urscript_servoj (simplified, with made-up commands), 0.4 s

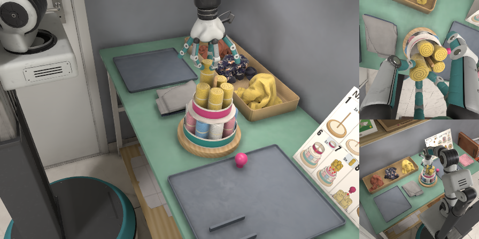R joints 18 23 109 -5 43 115, 556 -175 1067, 7 -8 -99, -64 -77 2, 37, tips 0 -26 145, 89 -29 145, 16 22 145, -16 21 146, -100 -32 140. Torso joints 783. Base. Camera 91 -933 1574, 34 69 -65, 91 -42 3
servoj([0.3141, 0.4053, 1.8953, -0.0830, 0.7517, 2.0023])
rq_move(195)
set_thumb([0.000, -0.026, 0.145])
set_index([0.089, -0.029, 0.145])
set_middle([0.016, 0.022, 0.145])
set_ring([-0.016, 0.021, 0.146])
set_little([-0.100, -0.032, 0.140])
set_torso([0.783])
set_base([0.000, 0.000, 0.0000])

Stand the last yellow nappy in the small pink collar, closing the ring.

servoj([0.3178, 0.4814, 1.8978, -0.0773, 0.6852, 1.9987])
rq_move(219)
set_thumb([0.000, -0.023, 0.144])
set_middle([0.014, 0.019, 0.144])
set_ring([-0.013, 0.017, 0.144])
